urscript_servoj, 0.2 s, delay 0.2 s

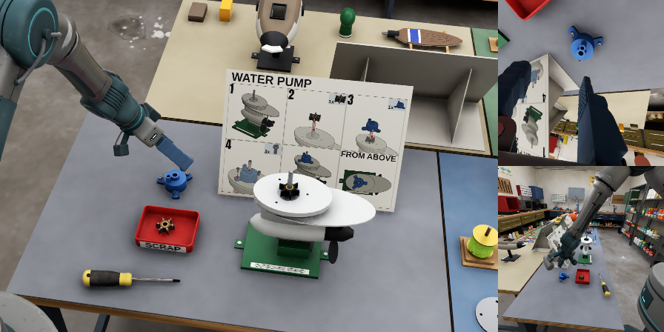R joints -12 46 104 -78 19 106, 676 53 123, 46 -23 -86, 37 93 -5, 75. Torso joints 267. Base. Camera -182 -582 1192, 61 30 -73, 47 -88 3
servoj([-0.2045, 0.8066, 1.8206, -1.3600, 0.3325, 1.8453])
rq_move(43)
set_torso([0.267])
set_base([0.000, 0.000, 0.0000])

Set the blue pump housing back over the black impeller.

servoj([-0.2067, 0.8366, 1.8149, -1.4504, 0.2847, 1.9540])
